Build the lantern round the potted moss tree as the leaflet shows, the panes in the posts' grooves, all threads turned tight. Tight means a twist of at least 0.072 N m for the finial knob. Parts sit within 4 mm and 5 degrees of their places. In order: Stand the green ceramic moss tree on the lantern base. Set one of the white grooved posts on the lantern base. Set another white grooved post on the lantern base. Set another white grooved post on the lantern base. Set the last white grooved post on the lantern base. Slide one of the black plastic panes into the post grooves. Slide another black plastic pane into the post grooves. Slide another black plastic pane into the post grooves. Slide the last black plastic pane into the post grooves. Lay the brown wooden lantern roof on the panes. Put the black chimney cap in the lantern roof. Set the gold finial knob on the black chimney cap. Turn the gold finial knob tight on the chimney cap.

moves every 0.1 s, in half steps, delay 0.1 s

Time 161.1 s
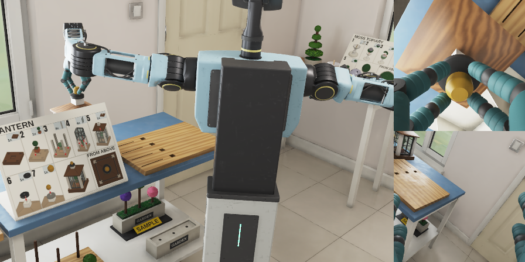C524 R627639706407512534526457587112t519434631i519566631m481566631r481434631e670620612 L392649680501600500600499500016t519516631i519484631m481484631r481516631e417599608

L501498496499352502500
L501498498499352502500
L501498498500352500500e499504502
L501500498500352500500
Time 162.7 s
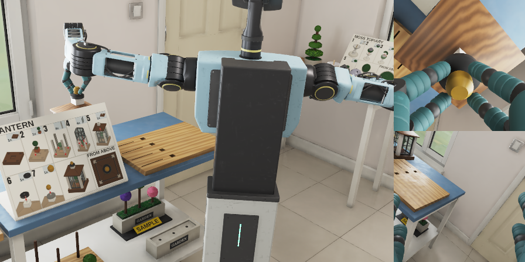C524 R627639706407512534526457587112t519434631i519566631m481566631r481434631e670620612 L392649680500600500401500485016t519516631i519484631m481484631r481516631e417599608

L501498498500352500500
L499498497500352500500
L499500497500352500500
L501500498500352500500e499506504
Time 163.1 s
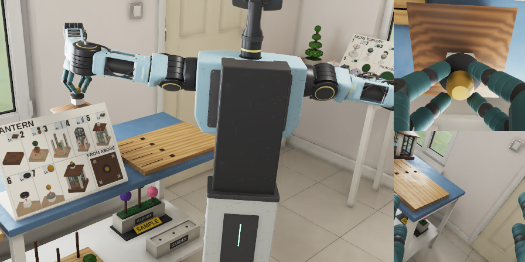C524 R627639706407512534526457587112t519434631i519566631m481566631r481434631e670620612 L392649680500600500444500417016t519516631i519484631m481484631r481516631e417598608

L501496498500376500500
L499492497499420502500
L499490496
hold
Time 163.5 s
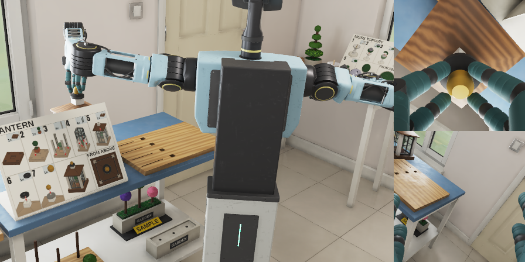C524 R627639706407512534526457587112t519434631i519566631m481566631r481434631e670620612 L392649680500600500495500400016t519516631i519484631m481484631r481516631e417599608

hold
hold
Lt500495500i500505500m500504500r500495500
hold
Lt500495500m500505500r500495500
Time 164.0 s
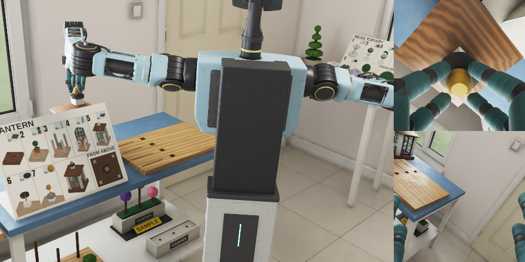C524 R627639706407512534526457587112t519434631i519566631m481566631r481434631e670620612 L392648680500600500497500400012t519514631i519485631m481485631r481515631e417599608

Lt500495500i500505500m500505500r500495500
Lt500495500i500505500r500495500
Lt500494500i500505500m500505500r500495500
Lt500500499i500499500m500500501r500497500
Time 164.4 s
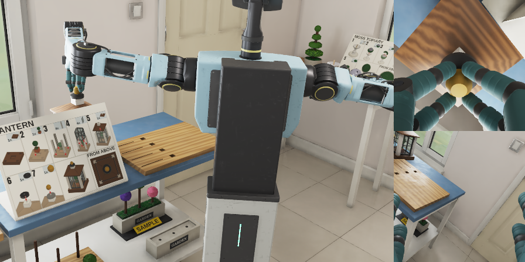C524 R627639706407512534526457587112t519434631i519566631m481566631r481434631e670620612 L392648680500600500496500400001t519508632i519490631m481490631r481509632e417599608

Lt500497498i500505498m500505498r500495498
Lt500494496i500509495m500509495r500490495
Lt500494497r500491495
hold
hold
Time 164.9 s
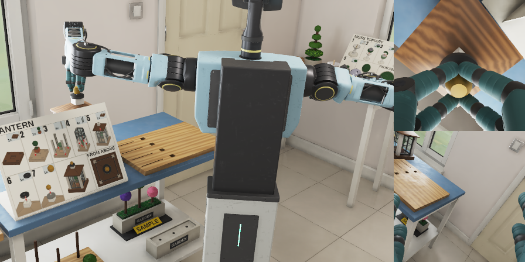C524 R627639706407512534526457587112t519434631i519566631m481566631r481434631e670620612 L392648680500600500496500400000t519506630i519492630m481492630r481507630e417599608

hold
Lm500506498
L501496496
hold
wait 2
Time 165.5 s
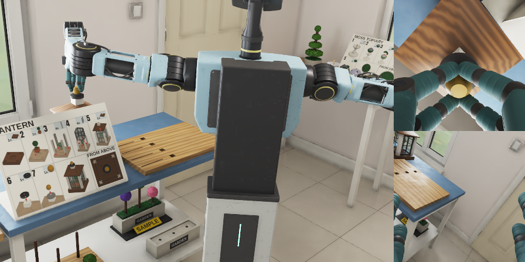C524 R627639706407513534526457587112t519434631i519566631m481566631r481434631e670620612 L392648680500600500496500400000t519506630i519492630m481492630r481507630e417599608

hold
L501498496
L501500496
L503502497
L503504499500524500500
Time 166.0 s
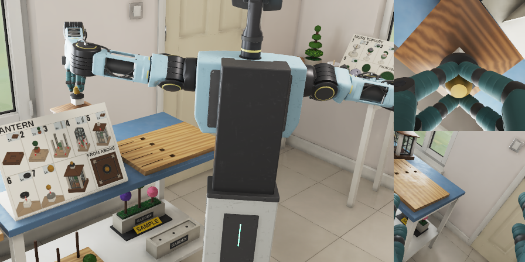C524 R627639706407512534526457587112t519434631i519566631m481566631r481434631e670620612 L392649680500600500496500400000t519506630i519492630m481493630r481506630e417599608

L501506498500568500500
L501508498500610500500
L501508498500636500500t500495499i500508497m500508497r500492497
L501506498500646500500t500494498i500510496m500509496r500491496
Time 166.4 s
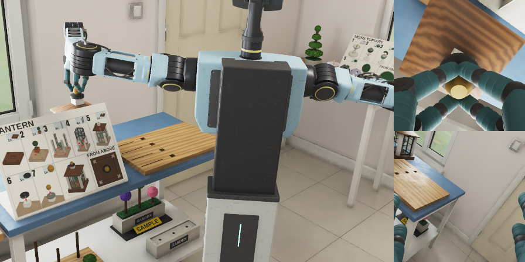C524 R627639706407512534526457587112t519434631i519566631m481566631r481434631e670620612 L392649680499600500451500413000t519506630i519493630m481493630r481506630e417599607

L501506498498648499500i500511495m500510495r500489495
L499506497498648499500
L499504497498648499500
L499504497500650500500m500509496
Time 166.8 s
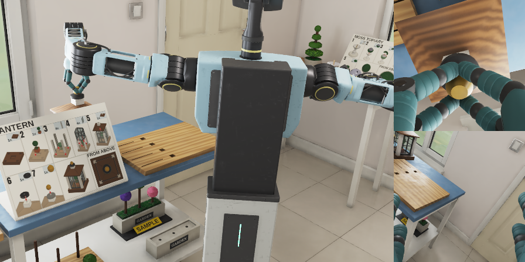C524 R627639706407512534526457587112t519434631i519566631m481566631r481434631e670620612 L392649680500600500403500476000t519505630i519493630m481494629r481506630e417598608

L501506498500650500500
L501506498499650502500
L501506498499650502500
L499504497499648502500
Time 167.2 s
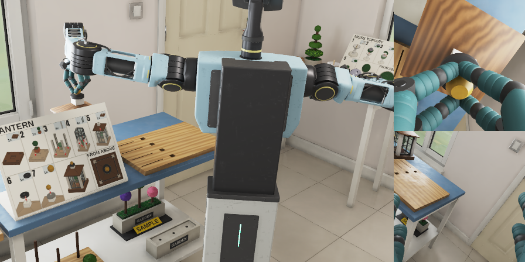C524 R627639706407512534526457587112t519434631i519566631m481566631r481434631e670620612 L392649680499600500416499555000t519505630i519493630m481494629r481506630e417598607

L499506497498648499500
L499506497498648499500
L501506498498650499500
L500504500500650500500
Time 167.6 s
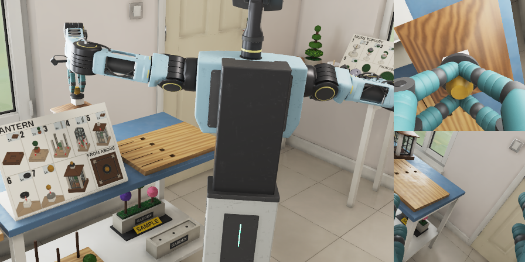C524 R627639706407512534526457587112t519434631i519566631m481566631r481434631e670620612 L392649680500600500483500599000t519505630i519493630m481494629r481506630e417598608

L500504500500650500500
L499504497500650500500
L499504497500650500500
L499504497500648500500
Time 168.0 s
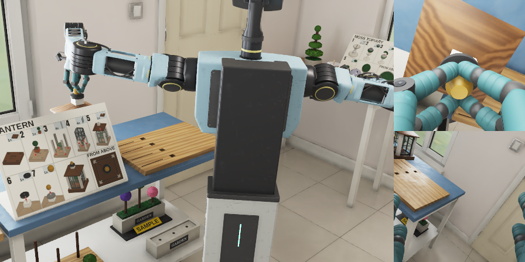C524 R627639706407512534526457587112t519434631i519566631m481566631r481434631e670620612 L392649680499600500561500579000t519505630i519493630m481494629r481506630e417598607

L501504498498648499500
L501502498498648499500
L501502498498650499500
L501502498500650500500
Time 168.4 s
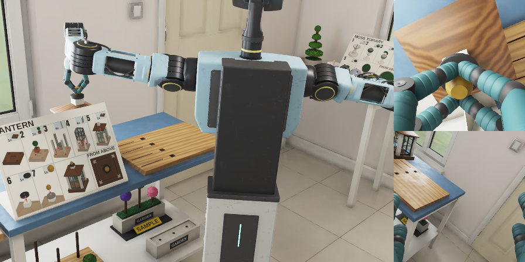C524 R627639706407512534526457587112t519434631i519566631m481566631r481434631e670620612 L392649680499600500600501510000t519505630i519493630m481494629r481506630e417598607

L501504498500650500500
L501504498500650500500
L501502498498650499500
L501502498498624499500
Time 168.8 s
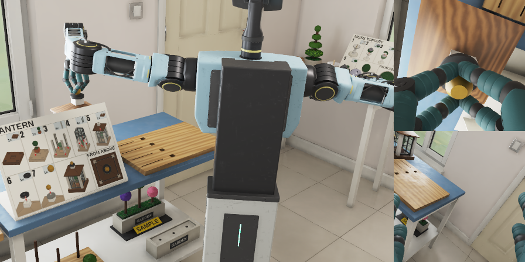C524 R627639706407512534526457587112t519434631i519566631m481566631r481434631e670620612 L392649680499600501575501433000t519505630i519493630m481494629r481506630e417597607

L501502498498580499500
hold
hold
hold
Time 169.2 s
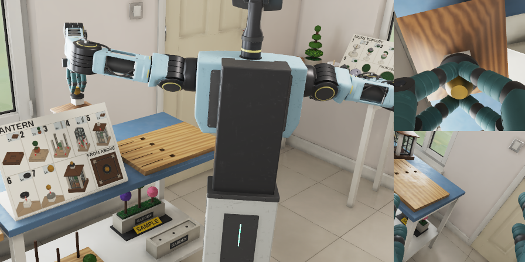C524 R627639706407512534526457587112t519434631i519566631m481566631r481434631e670620612 L392649680500600500548500412000t519505630i519493630m481494629r481506630e417598607

L501502498500502500500
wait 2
Li500510496r500490495
Lt499498499i500506498m500505498r500494497
Lt499505500i500498500m500496500r500503500
Lt499510501i500492501m500491501r500509501
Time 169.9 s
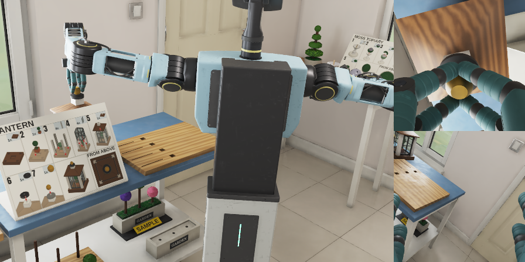C524 R627639706407512534526457587112t519434631i519566631m481566631r481434631e670620612 L392649680500600500547500412000t519505630i519493630m481494630r481506630e417598607

Lt499511501i500491501m500490501r500510501
Lt500509501i500490501m500490502r500510501
Lt500504501i500494501r500505501
Lt500501500i500498500m500498500r500501500
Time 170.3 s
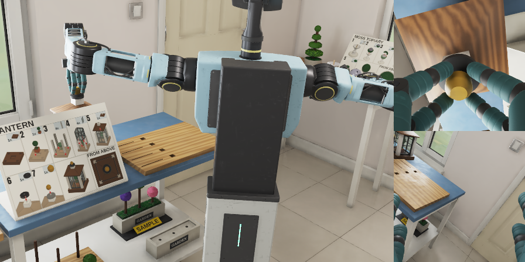C524 R627639706407512534526457587112t519434631i519566631m481566631r481434631e670620612 L392650680500600500547500412017t518517631i519484631m481484631r481516631e417598607

L501498498500492500500t500499500i500501500m500501500
L501498498500454500500
L501500498500410500500
L501500498502376501500
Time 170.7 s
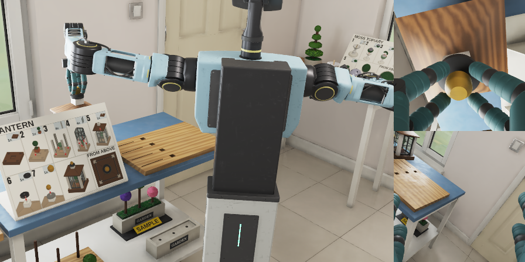C524 R627639706407512534526457587112t519434631i519566631m481566631r481434631e670620612 L392650680500600500557500418017t519516631i519484631m481484631r481517631e417598608

L501500498502360501500
L501498496502354501500
L501498496502352501500
L501498498502352501500
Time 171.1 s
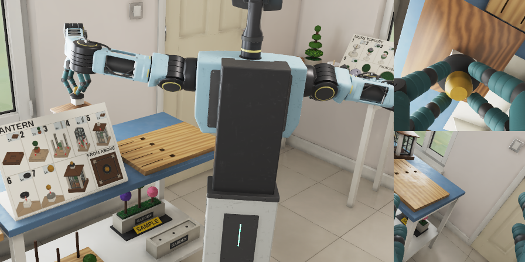C524 R627639706407512534526457587112t519434631i519566631m481566631r481434631e670620612 L392650680500600500598500480016t519516631i519484631m481484631r481516631e418597607

L499498497500352500500
L499498497500354500500
L501498498500352500500
L501500498502352501500e498506499
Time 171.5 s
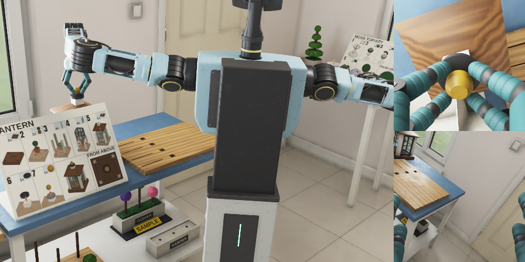C524 R627639706407512534526457587112t519434631i519566631m481566631r481434631e670620612 L392650680500600500581500558016t519516631i519484631m481484631r481516631e418596608

L501500498502352501500
L501500498502352501500
L501500498500352500500
L501500498500352500500
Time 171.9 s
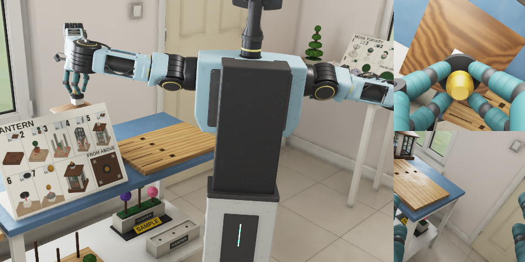C524 R627639706407512534526457587112t519434631i519566631m481566631r481434631e670619612 L392650680500600500512500599016t519516631i519484631m481484631r481516631e417597607

L501498498500354500500
L501498498500354500500
L501498498500352500500
L501498496502352501500
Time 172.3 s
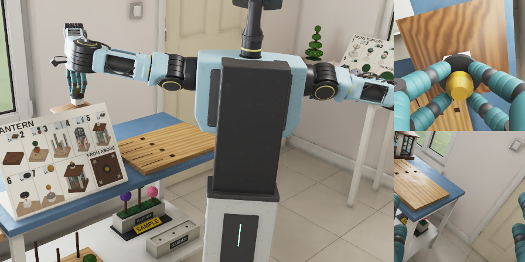C524 R627639706407512534526457587112t519434631i519566631m481566631r481434631e670619612 L392650680500600500436500577016t519516631i519484631m481484631r481516631e418596608

L501500496502352501500
L501500496502352501500
L501498498500352500500
L501498498500352500500
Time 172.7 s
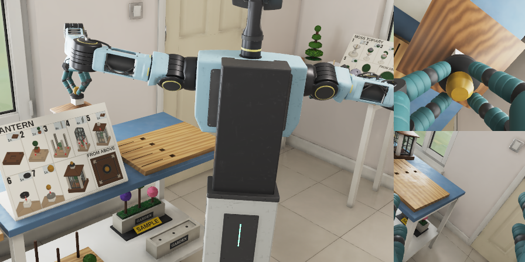C524 R627639706407512534526457587112t519434631i519566631m481566631r481434631e670619612 L392650680499600500400499505016t519516631i519484631m481484631r481516631e418595607

L501498498501352498500
L501500498501352498500e500506500
L501498498502352501500
L501500498502352501500
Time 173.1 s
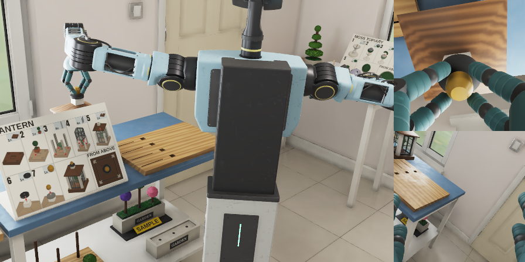C524 R627639706407512534526457587112t519434631i519566631m481566631r481434631e670619612 L392650680500600500429500430016t519516631i519484631m481484631r481516631e418595607

L501498498500360500500
L501494498500398500500
L499492497
L499492497
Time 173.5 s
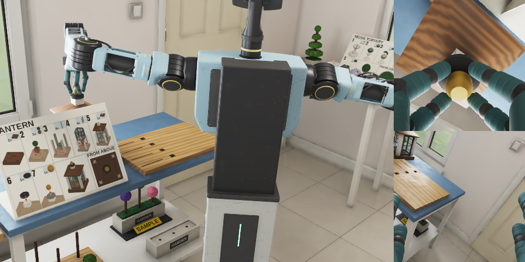C524 R627639706407512534526457587112t519434631i519566631m481566631r481434631e670619612 L392649680499600500491499400016t519516631i519484631m481484631r481516631e418595608

hold
hold
Lt500495500i500504500m500505500r500495500
hold
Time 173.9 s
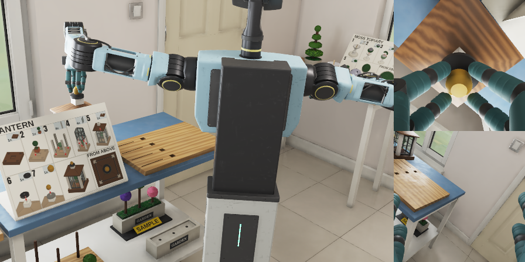C524 R627639706407512534526457587112t519434631i519566631m481566631r481434631e670619612 L392649680499600500496499400015t519515631i519484631m481485631r481516631e418595608

Lt500495500i500504500
Lt500495500i500504500m500505500r500495500
Lt500495500i500504500m500505500r500495500
Lt500495500i500504500m500505500r500495500
Lt500501500i500502500m500500499r500495500
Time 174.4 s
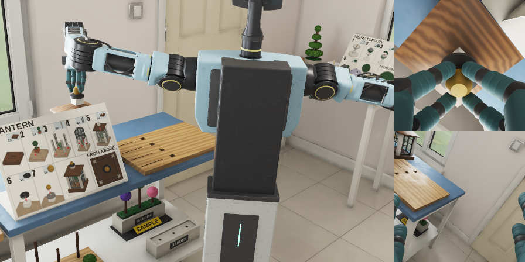C524 R627639706407512534526457587112t519434631i519566631m481566631r481434631e670619612 L392649680499600500496499400003t519509631i519489631m481490631r481509631e418595608

Lt500498498i500503498m500504498r500497498
Lt500494497i500508496m500509496r500493496
Lt500491496i500511495m500512495r500490495
L501498498t500494498i500508497m500509497r500493497
